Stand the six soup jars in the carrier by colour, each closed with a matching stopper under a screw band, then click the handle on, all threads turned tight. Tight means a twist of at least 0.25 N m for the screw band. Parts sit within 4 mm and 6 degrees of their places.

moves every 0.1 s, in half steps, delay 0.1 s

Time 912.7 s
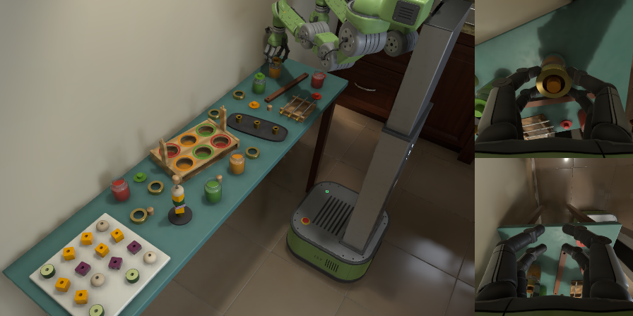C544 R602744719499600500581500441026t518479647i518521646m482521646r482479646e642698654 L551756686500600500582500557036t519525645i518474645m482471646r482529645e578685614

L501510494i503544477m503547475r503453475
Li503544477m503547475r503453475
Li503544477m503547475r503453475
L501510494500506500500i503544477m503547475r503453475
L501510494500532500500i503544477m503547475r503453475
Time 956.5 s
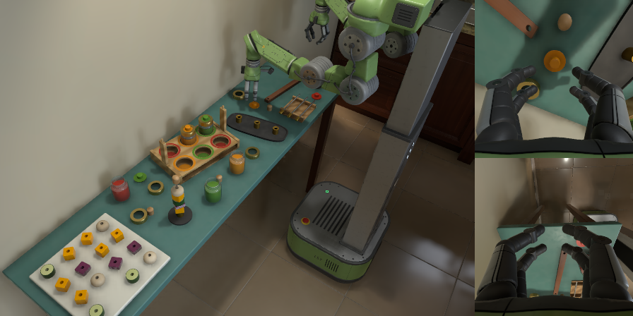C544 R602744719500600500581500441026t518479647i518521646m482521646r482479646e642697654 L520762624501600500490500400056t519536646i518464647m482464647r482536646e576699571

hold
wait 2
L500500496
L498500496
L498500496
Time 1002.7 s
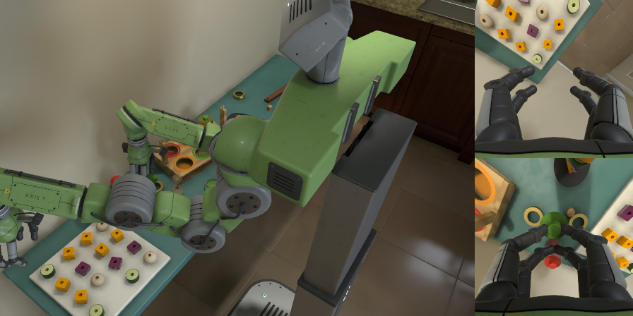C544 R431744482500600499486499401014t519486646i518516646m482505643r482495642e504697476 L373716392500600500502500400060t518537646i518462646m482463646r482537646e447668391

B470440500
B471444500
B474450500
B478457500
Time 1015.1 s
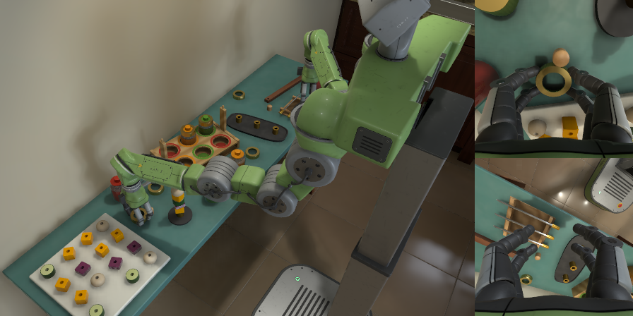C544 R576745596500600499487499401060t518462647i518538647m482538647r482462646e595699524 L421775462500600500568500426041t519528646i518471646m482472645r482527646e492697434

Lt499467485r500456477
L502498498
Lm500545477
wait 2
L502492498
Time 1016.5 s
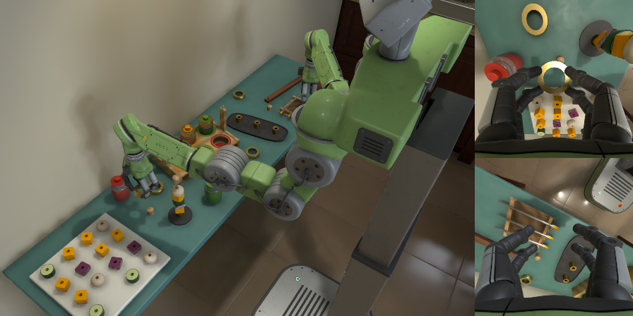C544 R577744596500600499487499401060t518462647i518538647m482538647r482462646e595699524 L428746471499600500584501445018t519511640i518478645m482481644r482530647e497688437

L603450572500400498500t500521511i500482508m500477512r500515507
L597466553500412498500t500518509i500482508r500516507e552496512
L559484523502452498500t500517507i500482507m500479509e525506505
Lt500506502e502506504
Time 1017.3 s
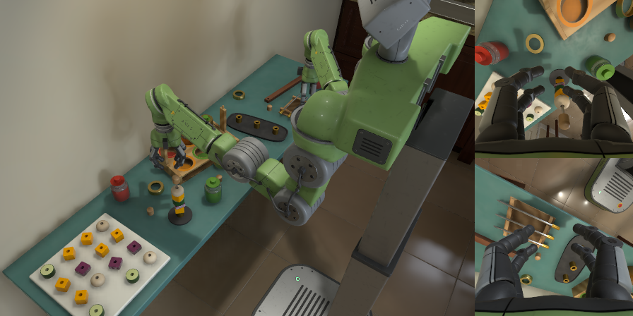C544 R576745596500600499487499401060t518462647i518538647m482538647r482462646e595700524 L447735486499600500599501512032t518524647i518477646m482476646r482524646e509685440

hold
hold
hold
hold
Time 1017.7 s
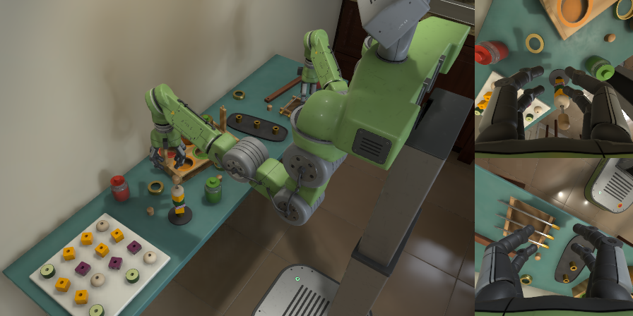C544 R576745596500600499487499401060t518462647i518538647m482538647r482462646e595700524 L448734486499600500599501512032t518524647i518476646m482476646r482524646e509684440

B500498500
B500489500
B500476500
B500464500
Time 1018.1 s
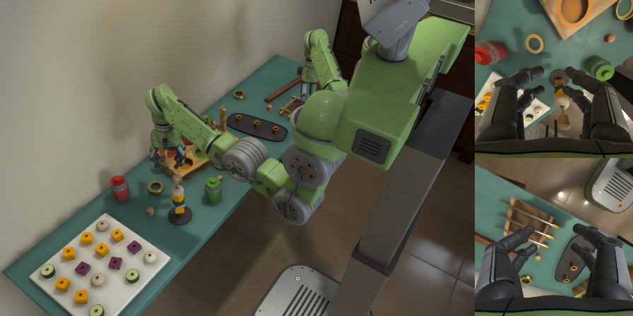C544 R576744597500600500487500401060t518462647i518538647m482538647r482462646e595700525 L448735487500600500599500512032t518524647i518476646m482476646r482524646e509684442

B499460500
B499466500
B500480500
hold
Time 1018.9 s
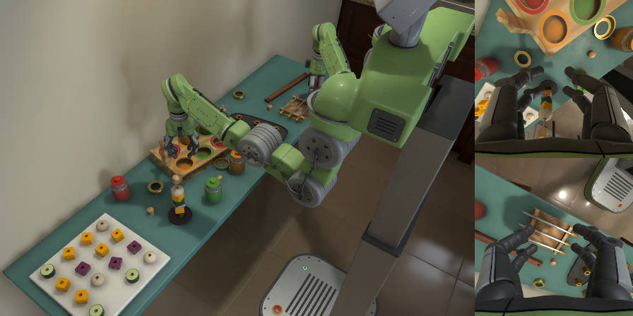C544 R585744609500600500487500401060t518462647i518538647m482538647r482462646e605700537 L456735499500600500599500512032t518524647i518476646m482476646r482524646e519685454

hold
hold
hold
hold
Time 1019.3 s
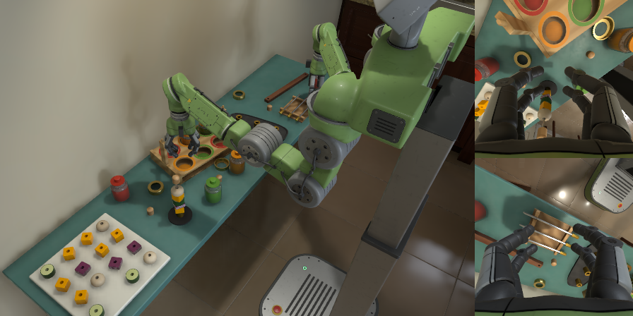C544 R587745611500600499487499401060t518462647i518538647m482538647r482462646e605700538 L458734501499600500599501512032t518524647i518476646m482476646r482524646e519684455

hold
L481514490502496500500t500503500i500496500m500497500r500503500
L463532490502494498500t500509500i500491500m500491500r500509500
L442558485500490498500t500514500i500486500m500486500r500514500
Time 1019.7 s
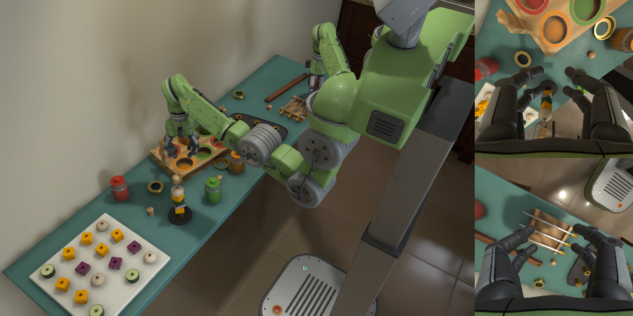C544 R586744610500600499487499401060t518462647i518538647m482538647r482462646e605700538 L456735500500600500599500513033t518524647i518476647m482476646r482524646e518685455

L427576482500488500500
L421590477500486502500m500493500
L423588477500486502500
L435578480500488502500
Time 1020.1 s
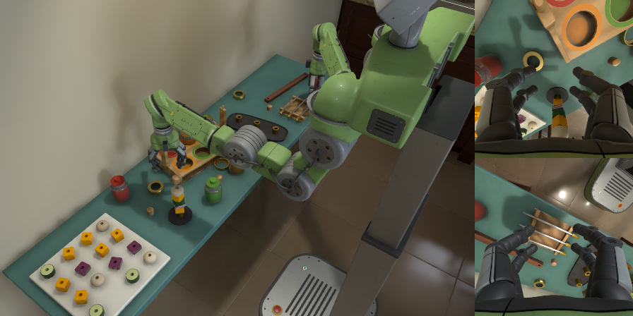C544 R586745611500600499487499401060t518462647i518538647m482538647r482462646e605700538 L443750497501600500598499521059t518538647i518463647m482463646r482537646e508688456

L450562484502492504500
L469540490502494504500
L483522494
L494510497
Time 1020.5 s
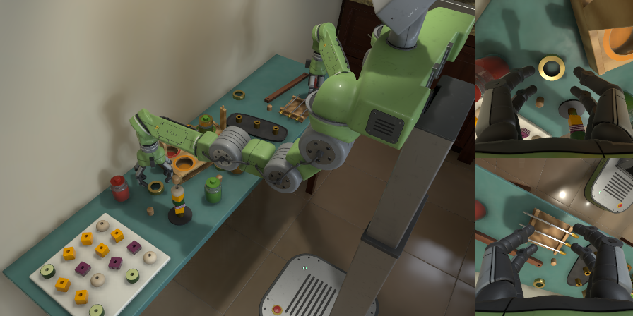C544 R586745610500600499487499401060t518462647i518538647m482538647r482462646e605700538 L432763494501600500596499527060t518538647i518462646m482462646r482538646e499690457

hold
hold
hold
L500514502
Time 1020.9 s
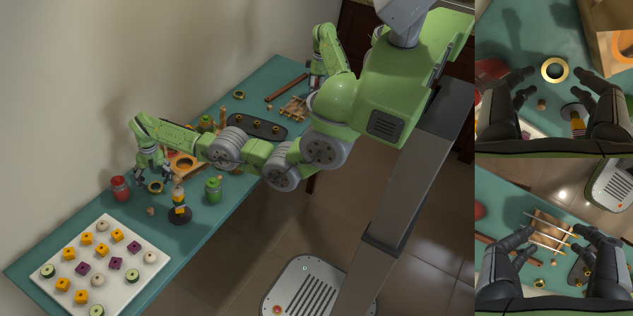C544 R586745610500600499487499401060t518462647i518538647m482538647r482462646e605700538 L430765494500600501596499528060t518538647i518462646m482462646r482538646e498690457

L500530504498500502500
L502542504
L502542500
L502532498
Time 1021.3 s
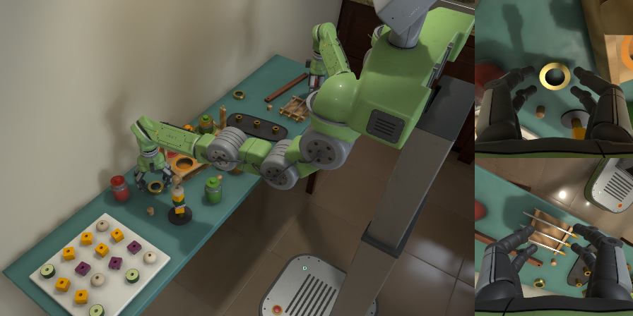C544 R586745610500600499487499401060t518462647i518538647m482538647r482462646e605700538 L430771495500600500596500528060t518538647i518462646m482462646r482538646e497692459

L502518498
L502506498
hold
hold
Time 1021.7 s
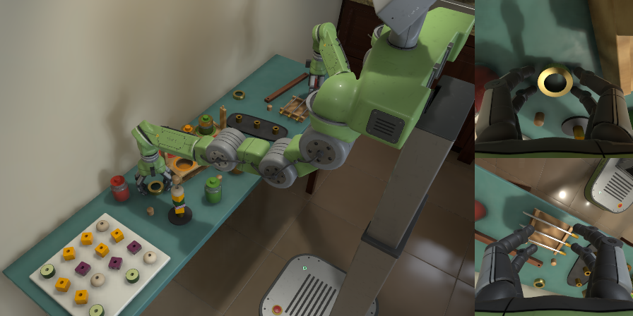C544 R586745610500600499487499401060t518462647i518538647m482538647r482462646e605700538 L430775495500600500596500528060t518538647i518462646m482462646r482538646e496693459

hold
Lt500497500i500503500m500503500r500497500
Lt500491500i500508500m500508500r500492500
Lt500488500i500512500m500512500r500488500
Lt500489500i500512500m500511500r500488500
Lt500490497i500515497m500515497r500485497
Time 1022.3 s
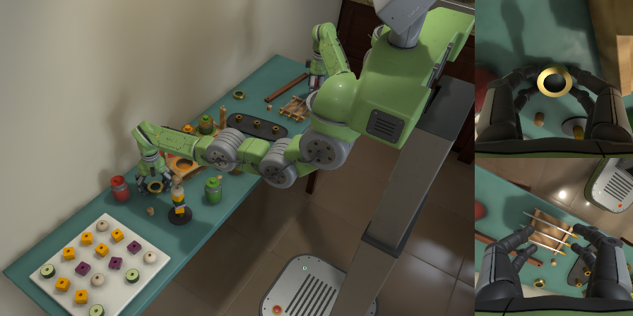C544 R586745610500600499487499401060t518462647i518538647m482538647r482462646e605700538 L430775495500600500596501528047t518531647i518468647m482468647r482532647e497693459

Lt500478491i500532487m500533487r500468487
Lt500466484i500547475m500548474r500453475
Lt500468485m500548474
Li500545476m500548474r500453475
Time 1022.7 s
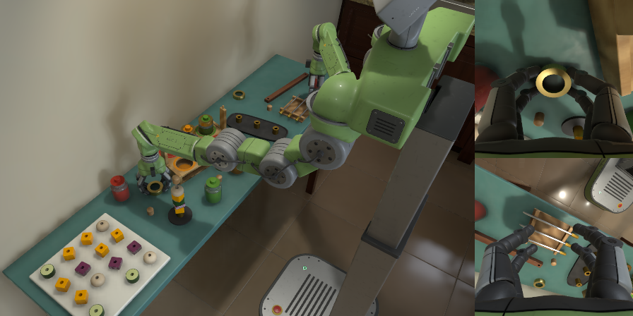C544 R586745610500600499487499401060t518462647i518538647m482538647r482462646e605700538 L430775495500600500596501528038t519526646i518473646m482471646r482529646e497693459

hold
Lt498473488i500542478m500547476
Lr500454476
L502494498
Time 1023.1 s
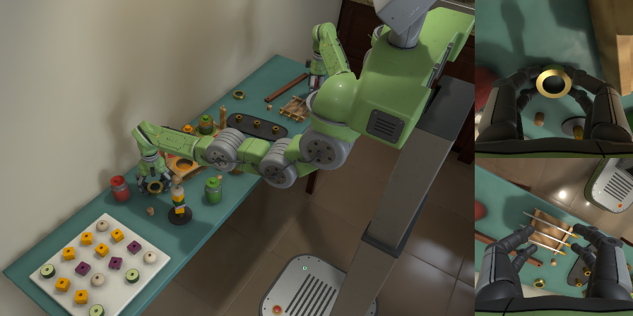C544 R586745610500600499487499401060t518462647i518538647m482538647r482462646e605700538 L430775495500600500596501528033t521523644i518474645m482471646r482529646e497693459

L504474498
L508448501500496500500t497474489m501546477
L521420506500490500500e522488495
L538406512500482500500i501541479m501546477r501455477
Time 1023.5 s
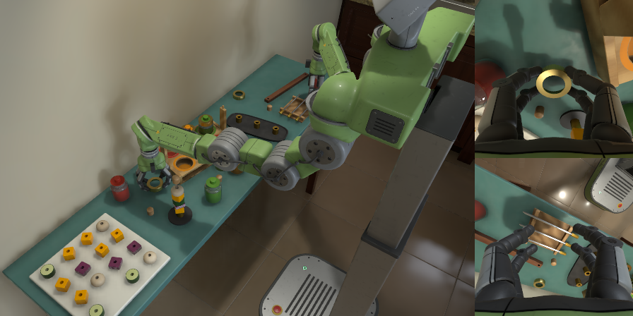C544 R586745610500600499487499401060t518462647i518538647m482538647r482462646e605700538 L431768495499600500595501530033t520523644i518474645m482471646r482529646e498692458

L557408519500474500500
L576422525500464498500
L588440532500456498500e555496502
L595458533500452498500
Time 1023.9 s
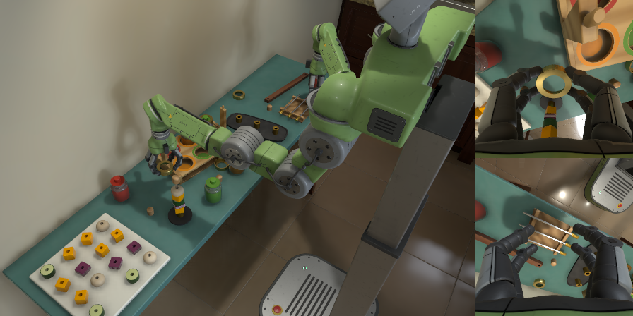C544 R586745610500600499487499401060t518462647i518538647m482538647r482462646e605700538 L443751500499600500587501549033t520524645i518474645m482471646r482529646e507689457

L586478530500456498500
L569492524500464496500
L542502513500480496500t498475489i501541479m501546476r501455476
L517498504500492498500i501541479m501546477r501455477
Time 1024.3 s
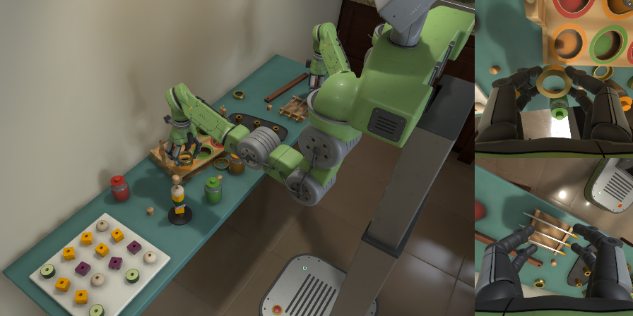C544 R586745610500600499487499401060t518462647i518538647m482538647r482462646e605700538 L459747506499600500570501571033t520523645i518474645m482471646r482529646e518689457

R500498498 Li501541479m501545477r501455477
Li501541479m501546476r501454476
Li501541479m501546476r501454476 B499499500
Li502541478m502546476r502454476 B491499500
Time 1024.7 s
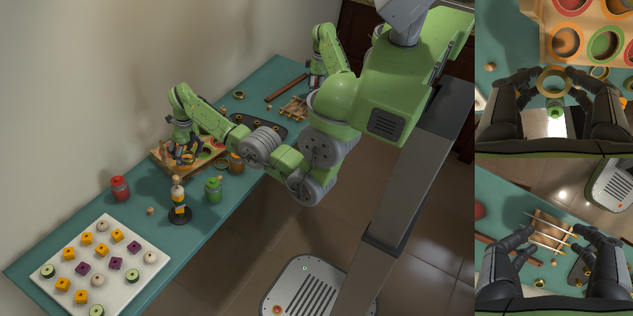C544 R586745611500600499487499401060t518462647i518538647m482538647r482462646e605700538 L460747506500600500569501572033t520523645i518474645m482471646r482529646e519689457

Li502541479m502546476r502454476 B477498500
Lt498475490i502541479m502546476r502454476 B467497500
Li502541479m502546476r502454476 B468497500
Li502541479m502546476r502454476 B481498500
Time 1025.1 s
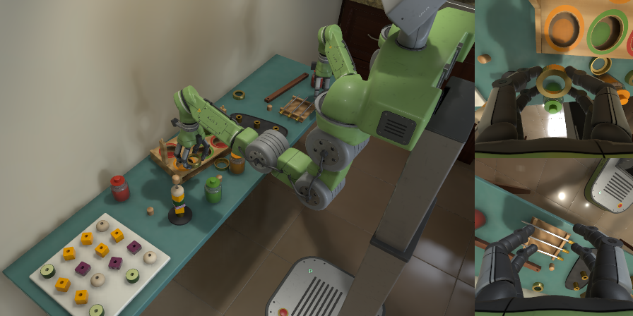C544 R594745606500600499487499401060t518462647i518538647m482538647r482462646e612700534 L467747502500600500569500572033t520523645i518475645m482471646r482529646e526689453

Li502541479m502545476r502455476
Lt498476490i502540480m502545477r502455477
Li502540480m502544477r502456477
Li502539481m502544478r502456478
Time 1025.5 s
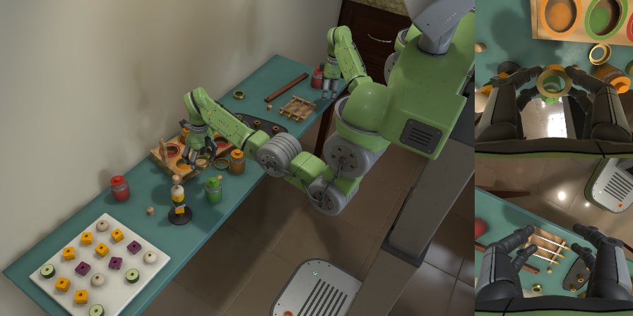C544 R597744604500600499487499401060t518462647i518538647m482538647r482462646e616700532 L471746500499600500569501572033t520523645i518475645m482471646r482529646e530689451

Lt498477491i502539481m502544478r502456478
Li502539481m502544478r502456478
Li502539481m502544478r502456478
Li502539481m502544478r502456478
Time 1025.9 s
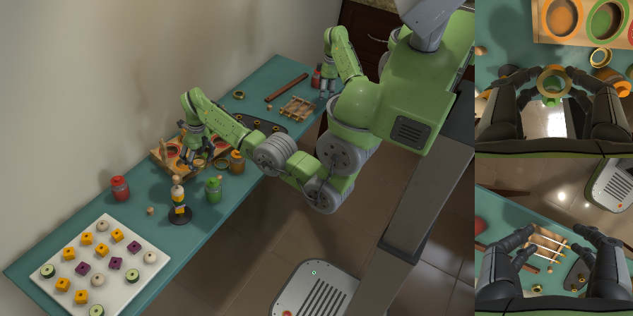C544 R597744604500600499487499401060t518462647i518538647m482538647r482462646e615700532 L471746500499600500569501572033t520524645i518475645m482471646r482529646e530689451

Li503539481m502543478r502456478
Li503538481m503543478r503456478
L502494496500496500500i503538481m503543478r503456478
L514486484500488500500i503538481m503543478r503456478
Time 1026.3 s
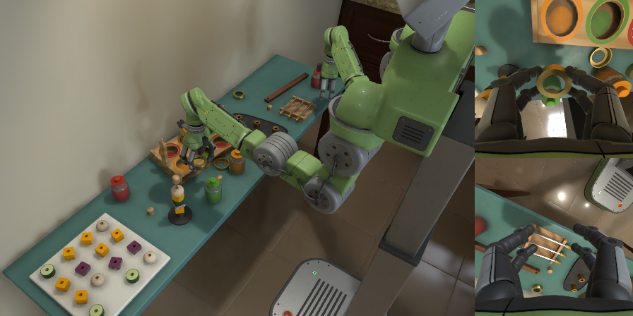C544 R596745605500600499487499401060t518462647i518538647m482538647r482462646e615700532 L470747500500600500569501572033t520524645i518475645m482471646r482530646e530689451

L525482473502478500500i503538482m503543479r503456478
L536488462502466498500i503538482m503543479r503456478e527506473
L541494453500454498500t497477491i503538482m503543479r503456478e536518465
Re498500502 L546500446498446498500i503538481m503543478r503456478e544528461
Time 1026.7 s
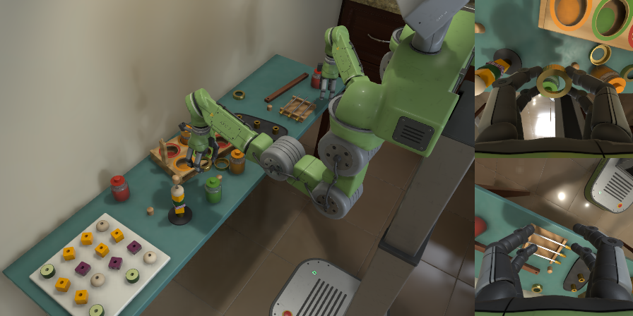C544 R597744604500600499487499401060t518462647i518538647m482538647r482462646e616700532 L476744495500600501555499584033t520524645i518475645m482471646r482530646e534689447

L542502451500448500500i503538482m503543479r503456478
L530504464500464500500i503538482m503543479r503456478
L518504480500480498500i503538482m503543479r503456478
L509504491i503538482m503543479r503456478
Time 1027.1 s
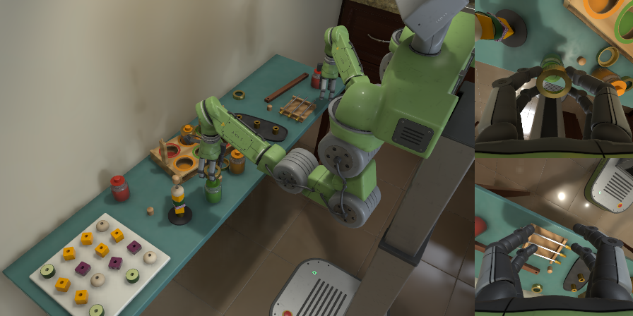C544 R597744605500600499487499401060t518462647i518538647m482538647r482462646e615700532 L483745487499600501527500596033t519524645i518475645m482471646r482530646e543693439

L504502496i503538482m503543479r503456478
Li503538482m503543479r503456478
R502498498 Lt498477491i503538482m503543479r503456478
Li503538482m503543479r503456478
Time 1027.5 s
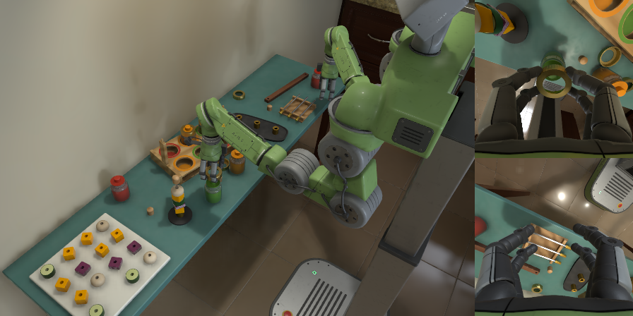C544 R597745605500600499487499401060t518462647i518538647m482538647r482462646e615700532 L483745486500600500525500597033t519524645i518475645m482471646r482530646e544693439

Li503538482m503543479r503456478
L500506496i503538481m503543478r503456477
L497522494i504538481m503543478r503456477
L497536494498498502500i504538482m503543478r503456477
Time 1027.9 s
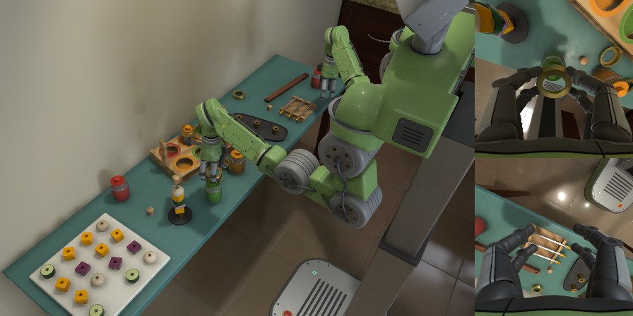C544 R597744605500600499487499401060t518462647i518538647m482538647r482462646e616700532 L483746486501600500525500597033t519524645i518475645m482471646r482530646e544693439

L498544496i504538482m503543478r503456477
L502542496i504538482m503543478r503456477
L502530496i504538482m504543478r504456477
L502520496i504538482m504543478r504456477
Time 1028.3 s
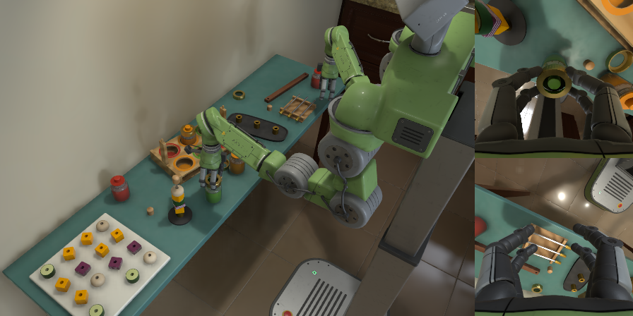C544 R597745605500600499487499401060t518462647i518538647m482538647r482462646e616700532 L483755485500600499524501597033t519524645i518475645m482471646r482530646e544697438

L502518498i504538482m504543478r504456477
L504516498i504538482m504543478r504456477
Lt498476490i504539481m504544478r504456477
Lt498475490i504539481m504545477r504455477
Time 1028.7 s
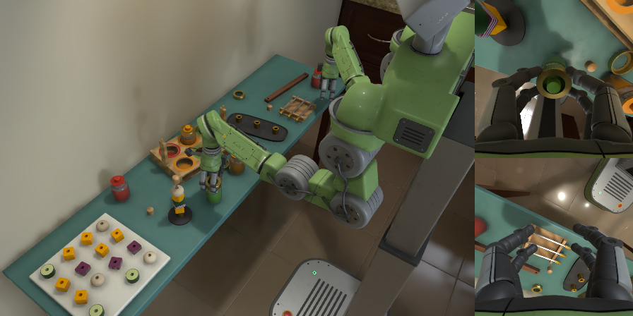C544 R597744604500600499487499401060t518462647i518538647m482538647r482462646e615700532 L483756485499600500524501597034t519525645i518474645m482471645r482529645e544698438

Li504540480m504545477r504455476
Lt498474490i504540480m504545477r504454476
L504512498500514498500i504540480m504545477r504454476
L504512498500544498500i504540480m504545477r504454476
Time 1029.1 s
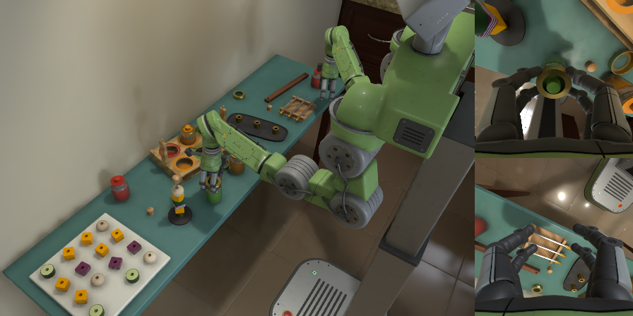C544 R597744605500600499487499401060t518462647i518538647m482538647r482462646e615700532 L483756485499600499525501597034t520525645i518474645m482471645r482529645e544698438

L504514498500578498500i504540480m504545477r504455476
L504512498500604500500t497475490i504540481m504545477r504455477
L504512496500620498500i504540481m504545477r504455477
L502514496500626498500i504539481m504545477r504455477
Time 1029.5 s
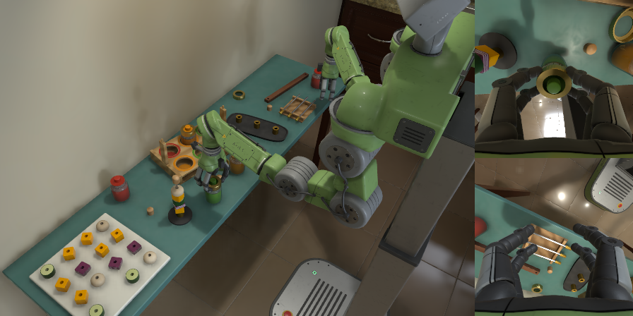C544 R597745605500600499487499401060t518462647i518538647m482538647r482462646e615700532 L483757485499600500573501568034t519525645i518475645m482471645r482529645e544700438

L502514496500626498500i504540481m504545477r504455477
L501512494500626500500t498474489i504540480m504545476r504454476
L501512494498626500500i504540480m504545476r504454476
L499512494498626500500i504540480m504545476r504454476
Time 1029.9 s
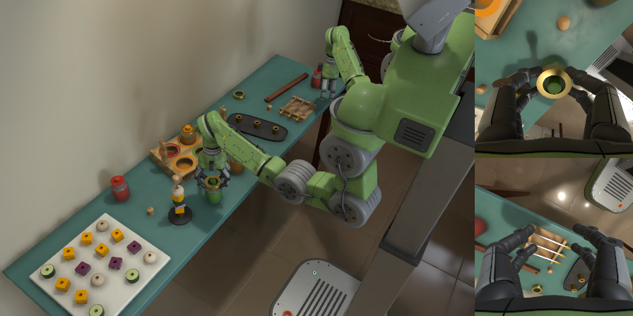C544 R597745605500600499487499401060t518462647i518538647m482538647r482462646e615700532 L483757486499600500599501487034t519525646i518475645m482472645r482530645e544703438

L497512494498626498500t497473489i504540479m504546476r504453475
L497512494500626498500i504541479m504546476r504453475
L500512496500626498500t497472488i504541479m504546475r504452474
L500512496500626500500i504541479m504546475r504452474
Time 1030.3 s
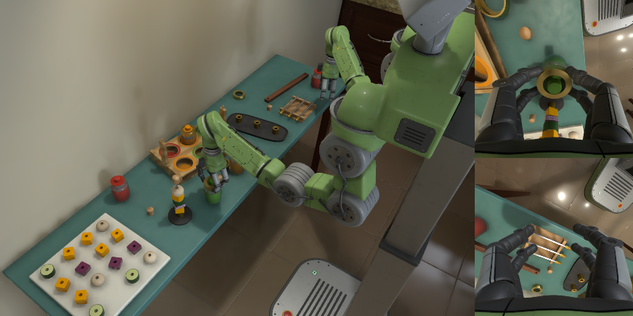C544 R597744604500600499487499401060t518462647i518538647m482538647r482462646e615700532 L483757485500600500553500415034t519525646i518475645m482472645r482530645e543706439

L498512498498626500500i505541479m504546475r504452474
L500512498498626500500i505541479m504546475r504452474
L500512498500626498500i505541479m504546475r504452474
L502512498500626498500i505541479m504546475r504452474
